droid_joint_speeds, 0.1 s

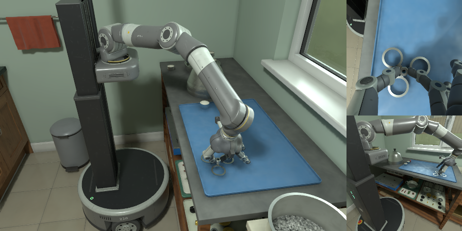R joints 45 76 -30 48 9 99 -106, 450 -528 818, -3 34 -94, 100 6 -1, 15, tips 0 -21 175, 30 111 167, 0 17 178, -30 111 169. Torso joints 782. Base. Camera 178 -1257 1508, 11 84 -54, 99 -14 -2

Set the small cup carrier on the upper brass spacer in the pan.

[-0.27, -0.52, -0.01, 0.71, 0.00, -0.17, 0.02, 1.00, 0.000, 0.000, 0.000, 0.000, -0.027, 0.019, 0.000, 0.000, 0.000, 0.000, 0.000, 0.000, 0.000, 0.000, 0.000, 0.00]
